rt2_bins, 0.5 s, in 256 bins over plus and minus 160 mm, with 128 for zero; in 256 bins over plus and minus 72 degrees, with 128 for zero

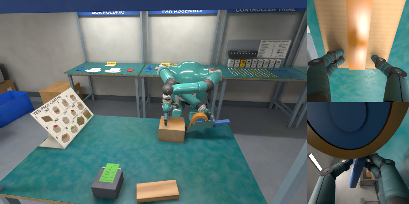R 525 273 125, 88 47 0, 1 -2 -100, 16, tips 0 -17 145, 12 18 148, -12 14 146. L 603 -35 124, 0 -1 -100, 98 21 0, 66, tips 0 42 146, 12 -41 147, -12 -41 147. Base. Camera 1510 233 765, -82 -33 -46, -37 93 -1

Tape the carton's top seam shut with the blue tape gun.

0 130 120 145 140 131 128 253 128 128 128 128 128 128 128 128 128 127 128 129 128 128 128 121 128 128 128 128 128 128 128 128 128 128 128 128
